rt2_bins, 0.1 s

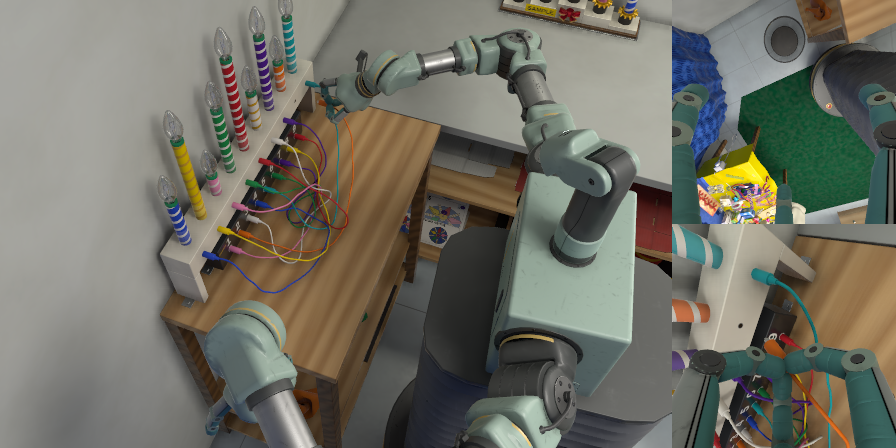R 557 -491 148, 64 -19 -74, -71 22 -67, 2, tips 0 -7 129, 9 3 132, -9 3 132. L 401 331 363, 0 0 -100, 0 -100 0, 142, tips 0 82 147, 71 -41 147, -71 -41 147. Base. Camera 192 618 1303, 18 -55 -82, -96 -27 -3

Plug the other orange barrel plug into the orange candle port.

0 134 128 126 128 127 131 255 128 128 128 128 128 128 128 128 128 128 128 128 128 128 128 0 128 128 128 128 128 128 128 128 128 128 128 128
